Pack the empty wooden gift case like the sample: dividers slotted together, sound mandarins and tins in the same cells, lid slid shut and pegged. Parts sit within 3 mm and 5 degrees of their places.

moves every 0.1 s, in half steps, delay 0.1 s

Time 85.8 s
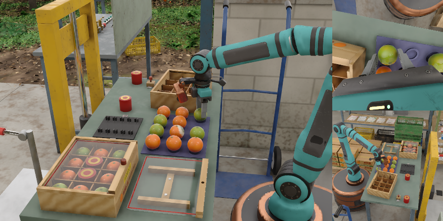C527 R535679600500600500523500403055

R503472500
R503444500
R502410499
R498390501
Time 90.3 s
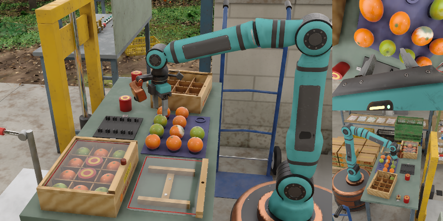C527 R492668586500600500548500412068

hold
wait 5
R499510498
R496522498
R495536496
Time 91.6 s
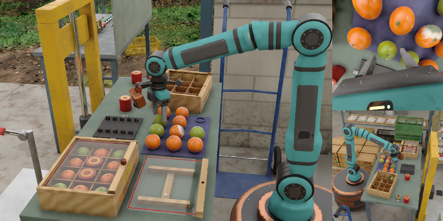C527 R491676586500600500548500412068

hold
hold
hold
R503498500501500502485
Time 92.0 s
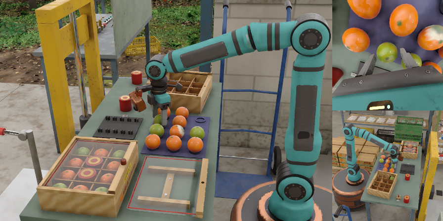C527 R491679586500600500548500412068

hold
hold
hold
hold
R502498499500500500496
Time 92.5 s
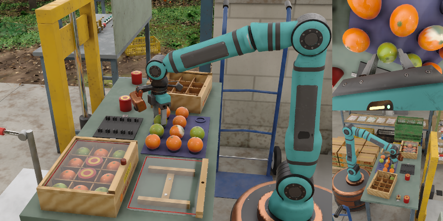C527 R491679586499600500548500412055

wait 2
R500470500
R500440500
R504406502
R507388510
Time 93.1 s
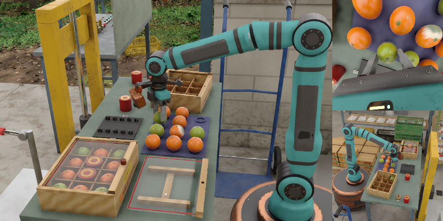C527 R491673586499600500548500412055

R521388537
R535404569
R553432600
R562458618
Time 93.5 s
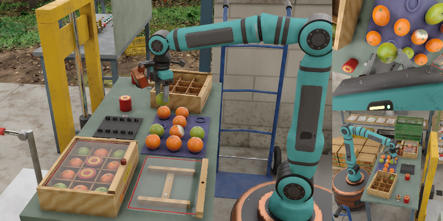C527 R495655594499600500548500412055

R569480631
R570492635
R571498637
R571500637
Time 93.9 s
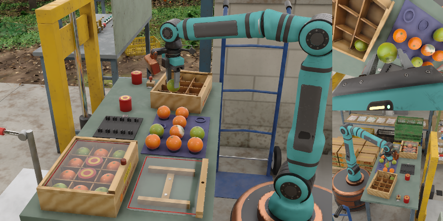C527 R507651617499600499548500412055

R571500637
R571500637
R573498636
R573500636
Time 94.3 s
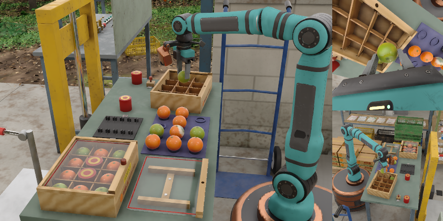C527 R519651641499600499548500412055

R570502635
R569504634
R566514626
R560524612
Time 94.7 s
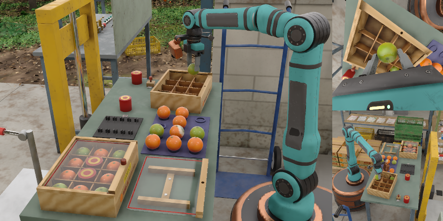C527 R532652665499600499548500412055

R546550583
R529572551
R513582523
R506576508
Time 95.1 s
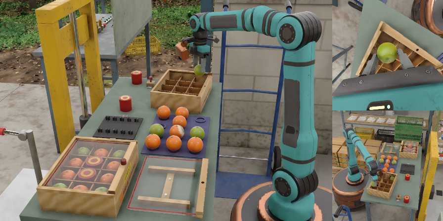C527 R539661679499600499548500412055

R504560502
R504546499
R504524499
hold
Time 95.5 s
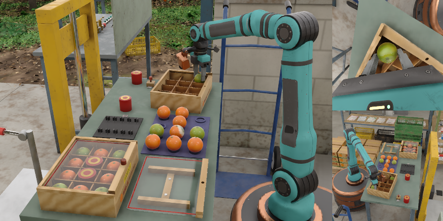C527 R540672680500600500548500412055

hold
R500496497
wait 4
R500496497
hold
hold
R500496497500500500510
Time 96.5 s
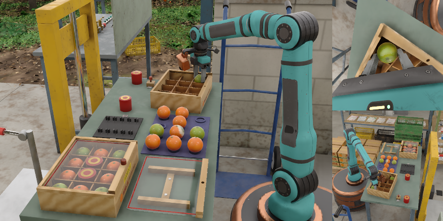C527 R540673680500600500548500412055

R500496497500500500504
hold
hold
R500484497
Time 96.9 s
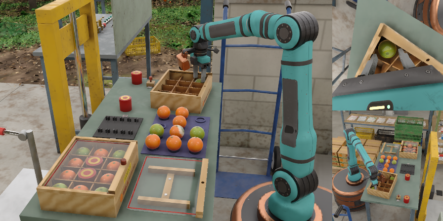C527 R540673680500600500548500412059

R499460496
R494434485501504502500
R486414465501510502500
R473420435500520500500
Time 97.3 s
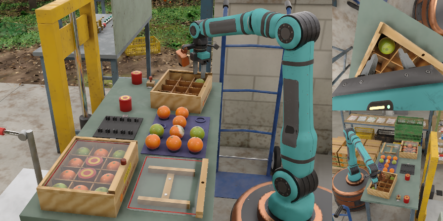C527 R539666679499600500547500411059

R459442403500530500500
R447468377500540500500
R442484364500544500500
R441494359500546500500
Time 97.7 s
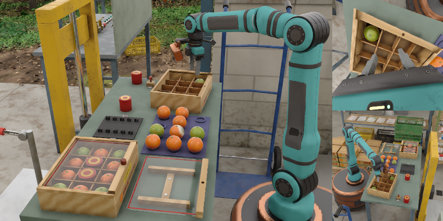C527 R531656661500600501528501404059

R441496359498546501500
R441498359498546501500
R439498358498546501500
R439500358498546501509
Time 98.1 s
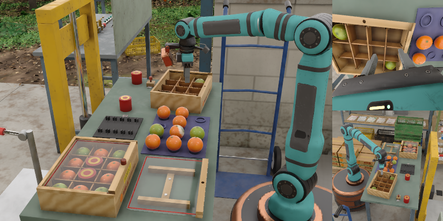C527 R520656637500600501500501400059

R439498358498546501500
R438500359498546501500
R438498359498546501500
R438498359498546501500
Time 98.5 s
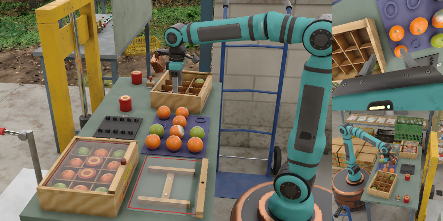C527 R509656612500600501472501404068

R439498358498546501500
R439502360498546501500
R440508365498544501500
R446520376498542501500
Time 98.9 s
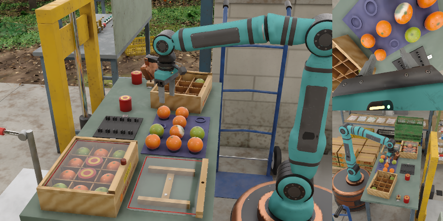C527 R498656587500600501446501416068

R452536391498536501500
R463550415498528501500
R477560447498518501500
R489552473
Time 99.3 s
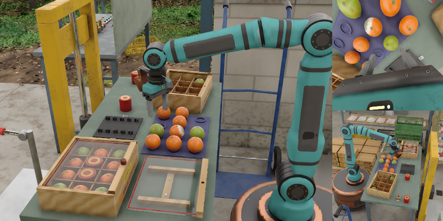C527 R489663568500600501429501429068

hold
hold
hold
hold
hold
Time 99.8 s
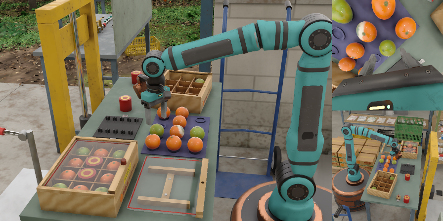C527 R489668566500600500428500431068

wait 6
R501500502
hold
hold
hold
R504510499
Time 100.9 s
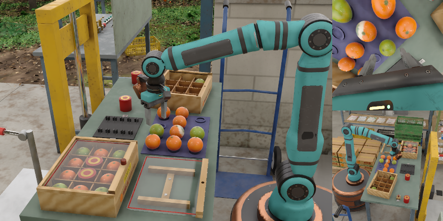C527 R488668566500600500428500431068

R506522498
R506534498
R504538499
R503540500
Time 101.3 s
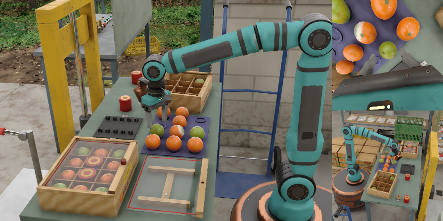C527 R489673566500600500428500431068

R502536499
R502522499
hold
hold
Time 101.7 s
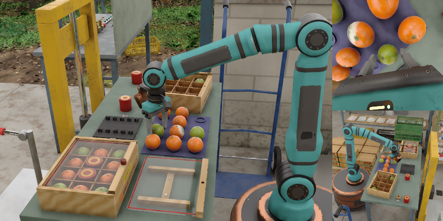C527 R489679566500600500428500431068

hold
R503498500500500500485
hold
hold
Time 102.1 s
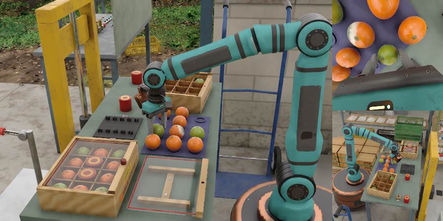C527 R489679566500600500428500431057

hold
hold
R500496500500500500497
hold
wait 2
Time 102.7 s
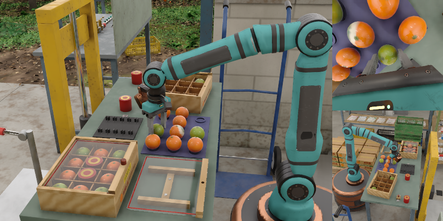C527 R489679566500600500428500431055

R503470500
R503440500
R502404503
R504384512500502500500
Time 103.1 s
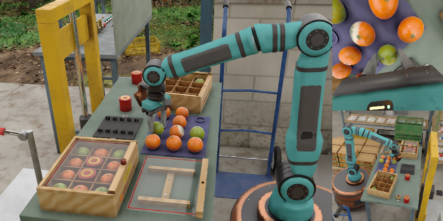C527 R489675566500600500428500431056

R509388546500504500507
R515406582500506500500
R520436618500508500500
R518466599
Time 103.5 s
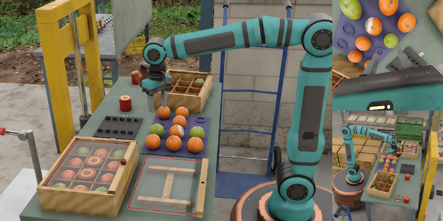C527 R490656573500600500426500432053

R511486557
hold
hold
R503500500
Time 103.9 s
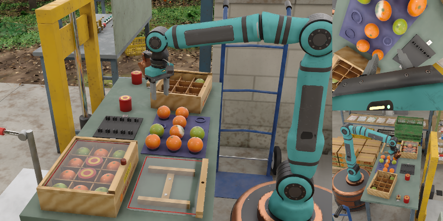C527 R492652586500600500425500434053

R502498496500502500515
R498504481500506500500
R495512461500512500500
R490526437500520500500
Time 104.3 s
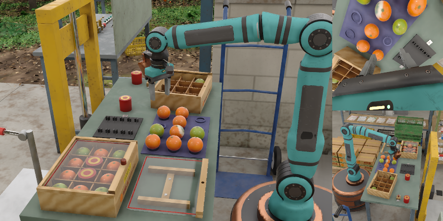C527 R492652585500600500424500435068

R489538423500526500500
R488552424500526500500
R490560437500522500500
R496560458498514501500
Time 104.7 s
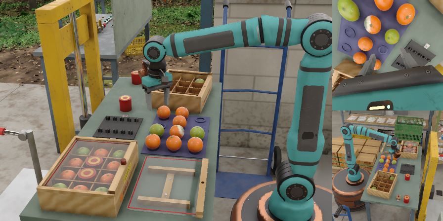C527 R490658573500600501416500446068

R497550477498508501500
R500530490
hold
hold
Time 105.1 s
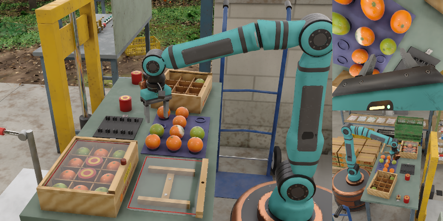C527 R489668567500600500412500452068

R503498500
hold
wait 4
R502510496
R502522493
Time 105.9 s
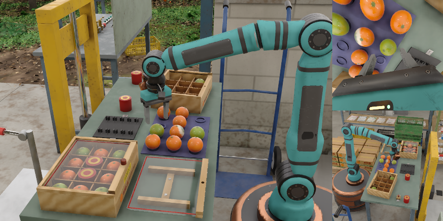C527 R489668567500600500412500452068

R501534492
R502538493
R502540496
R502536499
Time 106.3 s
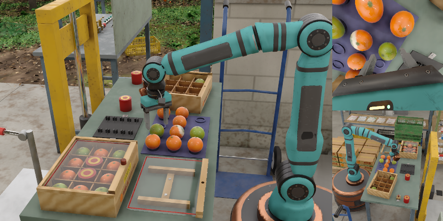C527 R489675566500600500412500452068

R503522500
hold
hold
hold
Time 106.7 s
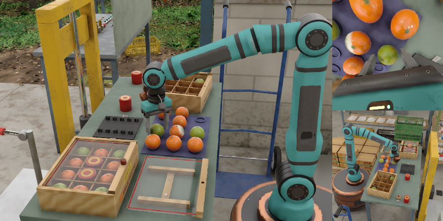C527 R489679566500600500412500452068

R500498500500500500485
hold
hold
hold
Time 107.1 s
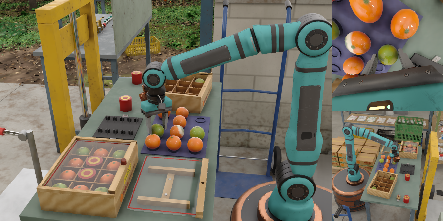C527 R489679566500600500412500452056

hold
R503496500500500500497
R503498500500500500497
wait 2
R502470499
R502438499
R502402503
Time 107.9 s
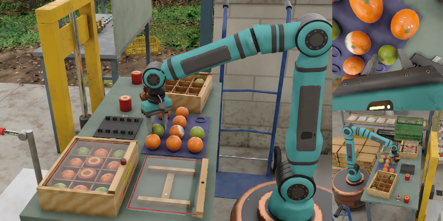C527 R489678566500600500412500452055

R504384515
R508388547
R515404582
R521434617
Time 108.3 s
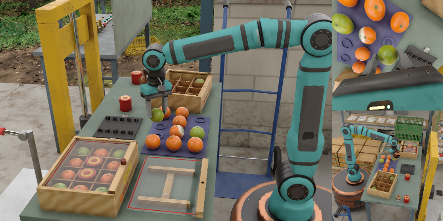C527 R489660569500600500412500452055

R524460637
R527482651
R527494655
R529498657
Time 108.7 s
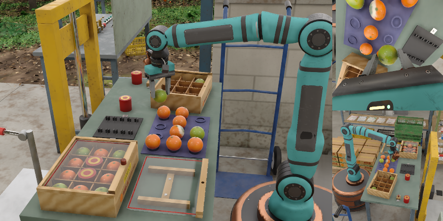C527 R493651591500600499412500452055

R527500655
R526500656
R526498656
R527500658
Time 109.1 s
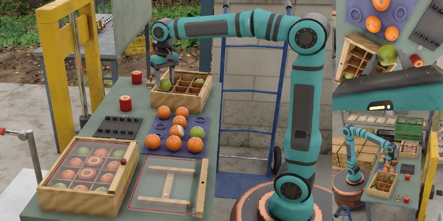C527 R497651616500600499412499452055

R527498658
R526500656
R527500655
R526502653
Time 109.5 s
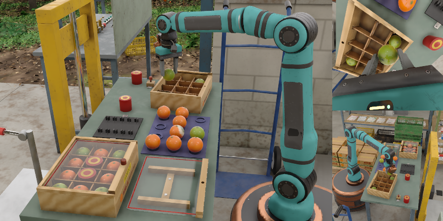C527 R502651644500600499412499452055

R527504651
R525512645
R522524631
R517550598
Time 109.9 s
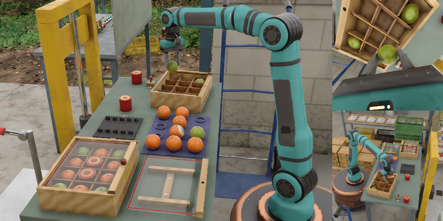C527 R507652675500600499412499452055

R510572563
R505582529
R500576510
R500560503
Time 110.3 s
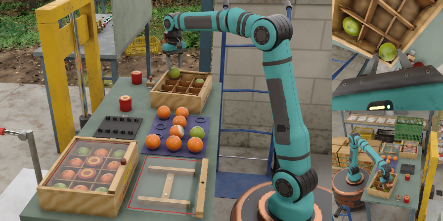C527 R509663689500600499412500452053

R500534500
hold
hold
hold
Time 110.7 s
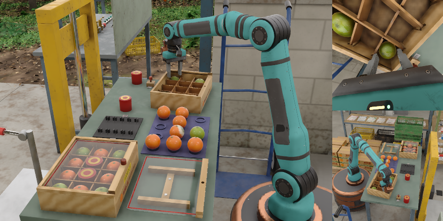C527 R509671689500600500412500452053

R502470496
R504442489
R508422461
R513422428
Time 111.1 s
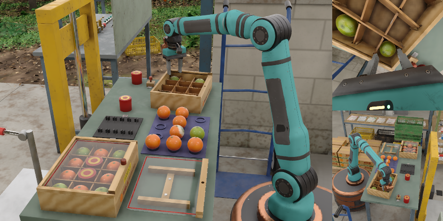C527 R509667689500600500412500452053

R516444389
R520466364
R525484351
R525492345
